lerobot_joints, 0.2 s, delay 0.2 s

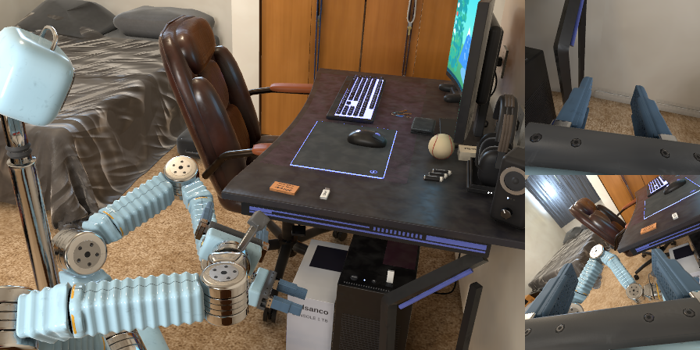R joints -7 -35 -25 117 53 78 113, 297 -253 920, 47 88 -7, 80 -46 -38, 94. L joints 16 67 55 129 6 -59 108, 513 -143 564, 73 -65 -21, -66 -75 0, 50. Torso joints 198. Camera -54 -1049 1473, 40 79 -47, 89 -45 0
{"right_j1.pos": -6.6, "right_j2.pos": -35.1, "right_j3.pos": -25.0, "right_j4.pos": 116.8, "right_j5.pos": 52.5, "right_j6.pos": 78.5, "right_j7.pos": 113.3, "right_grip.pos": 100, "left_j1.pos": 15.8, "left_j2.pos": 66.6, "left_j3.pos": 55.2, "left_j4.pos": 128.7, "left_j5.pos": 6.1, "left_j6.pos": -59.2, "left_j7.pos": 107.8, "left_grip.pos": 54, "t1.pos": 197.8}

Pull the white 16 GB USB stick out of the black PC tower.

{"right_j1.pos": -6.7, "right_j2.pos": -35.1, "right_j3.pos": -25.1, "right_j4.pos": 116.8, "right_j5.pos": 52.5, "right_j6.pos": 78.5, "right_j7.pos": 113.2, "right_grip.pos": 100, "left_j1.pos": 13.5, "left_j2.pos": 77.4, "left_j3.pos": 50.5, "left_j4.pos": 120.1, "left_j5.pos": -4.9, "left_j6.pos": -69.0, "left_j7.pos": 110.1, "left_grip.pos": 54, "t1.pos": 197.9}
